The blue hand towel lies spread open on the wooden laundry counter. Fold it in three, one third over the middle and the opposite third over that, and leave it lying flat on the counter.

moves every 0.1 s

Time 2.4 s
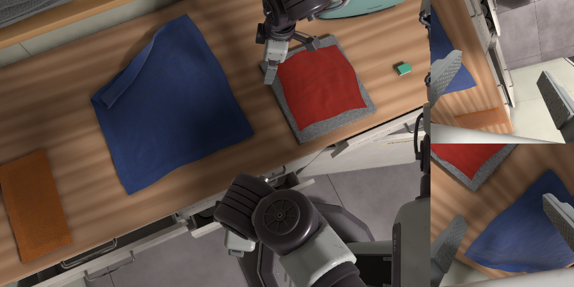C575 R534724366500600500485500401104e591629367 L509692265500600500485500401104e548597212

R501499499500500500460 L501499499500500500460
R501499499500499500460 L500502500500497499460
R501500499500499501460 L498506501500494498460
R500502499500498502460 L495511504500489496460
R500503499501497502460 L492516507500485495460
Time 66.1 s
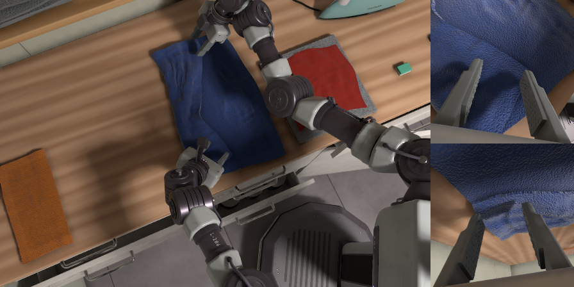C575 R485770401452587484530499405050e548732345 L502770322540571558583500444050e513697228

R494513495 L507511507
R496508496 L506508505
R498504497 L504504502
hold
R500502498 L503502499
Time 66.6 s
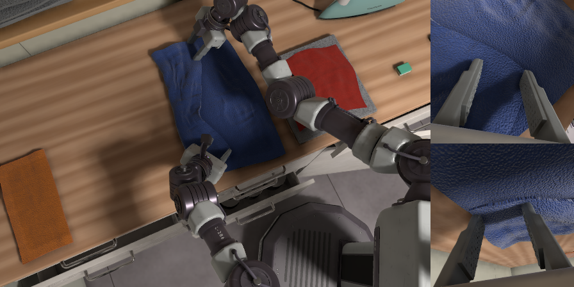C575 R483774400452587485530500404050e549733345 L504773325539571558583501444049e515700231

hold
hold
L503503500
hold
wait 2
R500502498500500500490 L503502499500500500490
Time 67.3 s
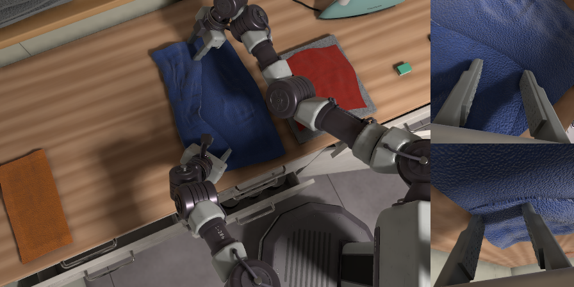C575 R483774400452587485530500404050e549733345 L504773325539571558583501444049e515700232

R500502498500500500490 L503502499500500500490
R500502497500500500490 L502502499499500500490
R500501497500500500490 L501502499499500500490
R501500498500499500490 L502502498500500500490
R501501498500499500490 L502502498500500500490
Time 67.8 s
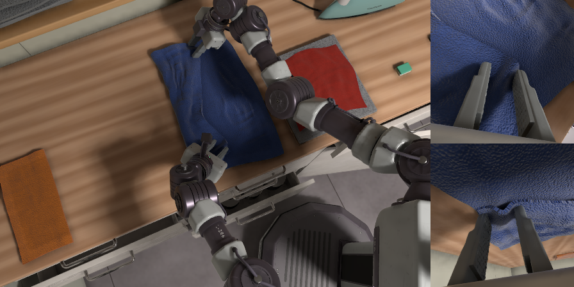C575 R483774400452587485530500405029e549733344 L504774326540571558582500443027e516701232

R501500498500500500490 L502501498500499500490
R501501498500500500490 L502501498499499500490
R501500498500500500490 L502501498499500500491
R501500498500500500492 L502501499500500500493
R500500498500500500494 L502502499500500500495
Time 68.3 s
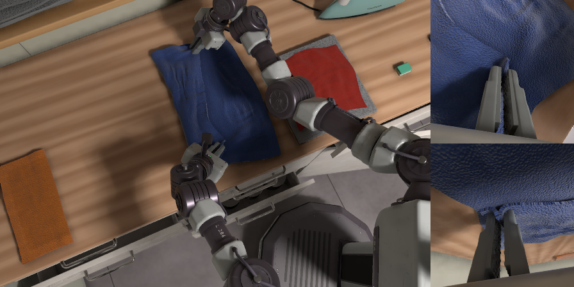C575 R482775400452587485530500405006e549733344 L505774326539571558583500444006e516701232

R500500498 L502501499
R500500498
L502501499
R501501498 L502502499500500500490
R500501498500500500490
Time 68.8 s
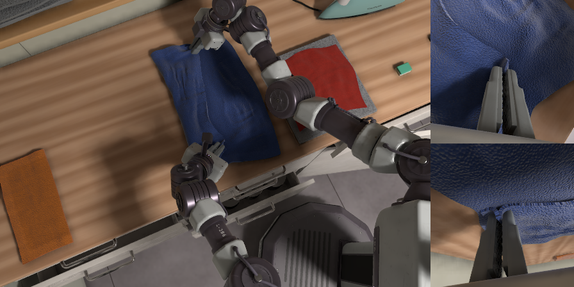C575 R482775399452587485530500405004e549733345 L505774326539571558583500444004e516701233

L503502499
hold
R500501498
R500502498
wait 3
L503502499
hold
hold
R499492498 L502495498
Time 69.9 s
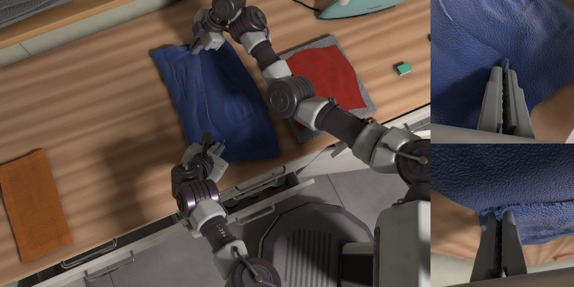C575 R482776399452587485530500405004e549733345 L505774326539571558583500444004e516701233

R498482497 L502486497500500499500
R494469495501501500500 L499476495
R492459492501502501500 L496468491
R487456487500503501500 L493467488500498500500
R482459485500504502500 L489470486500496500500
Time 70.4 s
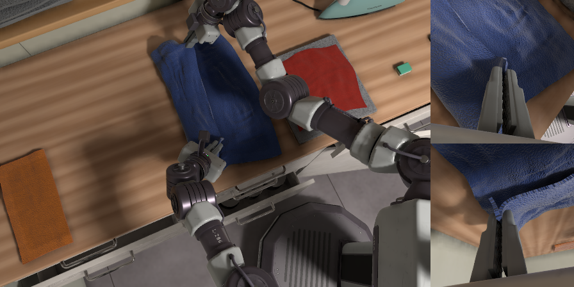C575 R478761397452586486528500404004e544728343 L503763324539571559583500445004e513693227

R476464484499505503500 L486475485500495500500
R473468483499506503500 L483478485500495500500
R470472483499507504500 L481481484500495500500
R468475481500508504500 L479483484500495500500
R465480481500508504500 L478486484500495500500
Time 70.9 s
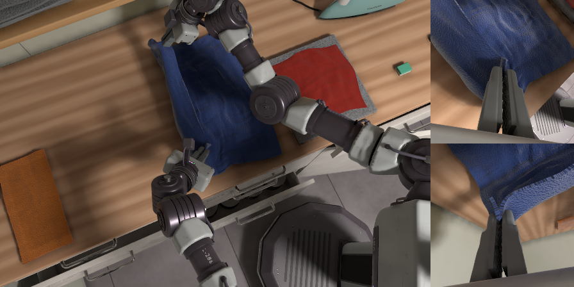C575 R462745389446584491517500401004e537721337 L493752317534571562588500453004e510685219

R463486481500508504500 L475490484500495500500
R462495482500508504500 L474495484500495500500
R462504483500508504500 L474500485500495500500
R467512484500506503500 L477506487500496500500
R472517486500504502500 L481509488500497500500
